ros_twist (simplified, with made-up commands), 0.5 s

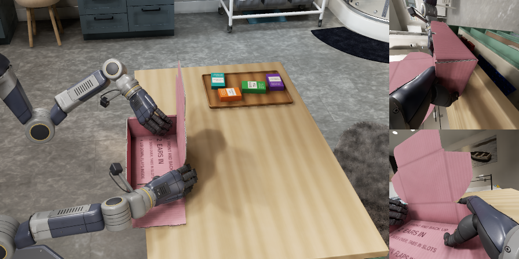R 612 -98 890, 30 81 -50, 90 -7 43, 64, tips 16 8 123, 21 86 125, 3 89 125, -12 90 122, -27 79 111. L 598 123 887, 72 -1 -69, 1 100 -1, 7, tips 14 -40 123, 22 -62 124, 5 -62 123, -12 -65 121, -27 -68 109. Base. Camera 524 -1054 1783, 12 79 -61, 99 -14 1

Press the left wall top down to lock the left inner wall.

right_twist: {linear: {x: -0.001, y: 0.000, z: 0.001}, angular: {x: 0.00, y: 0.00, z: 0.00}}
right_gripper: {position: 0.075}
right_thumb: {thumb_x: 0.000, thumb_y: 0.000, thumb_z: 0.000}
right_index: {index_x: 0.000, index_y: 0.000, index_z: 0.000}
right_middle: {middle_x: 0.000, middle_y: 0.000, middle_z: 0.000}
right_ring: {ring_x: 0.000, ring_y: 0.000, ring_z: 0.000}
right_little: {little_x: 0.000, little_y: 0.000, little_z: 0.000}
left_twist: {linear: {x: -0.001, y: 0.001, z: -0.014}, angular: {x: 0.00, y: -0.01, z: 0.00}}
left_gripper: {position: 0.000}
left_thumb: {thumb_x: 0.009, thumb_y: -0.012, thumb_z: -0.005}
left_index: {index_x: 0.000, index_y: 0.000, index_z: 0.000}
left_middle: {middle_x: 0.000, middle_y: 0.000, middle_z: 0.000}
left_ring: {ring_x: 0.000, ring_y: 0.000, ring_z: 0.000}
left_little: {little_x: 0.000, little_y: 0.000, little_z: 0.000}
cmd_vel: {linear: {x: 0.000, y: 0.000}, angular: {z: 0.000}}
